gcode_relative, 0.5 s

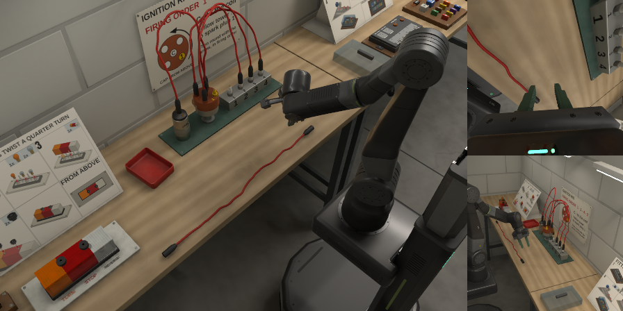R 409 -11 90, 27 -26 -93, 84 -40 36, 38. Base. Camera -219 813 1118, 47 -43 -77, -70 -72 -3

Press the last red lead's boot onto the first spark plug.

G91 G1 X-32.4 Y-31.2 Z-17.8 A-4.3 B13.9 C13.1 S37.7
